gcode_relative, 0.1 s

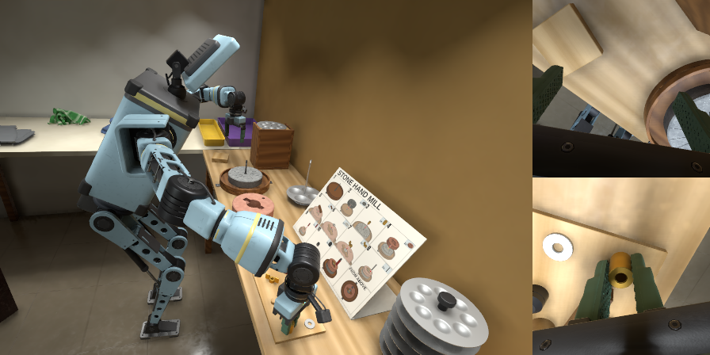R 443 -705 830, -1 0 -100, -79 -61 1, 21. L 380 311 965, 0 0 -100, 61 -80 0, 110. Base. Camera 230 -1137 1476, 21 87 -45, 98 -18 11

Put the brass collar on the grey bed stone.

T1 G91 G1 X-0.1 Y11.6 Z13.4 A0.0 B0.0 C0.0 S0.3
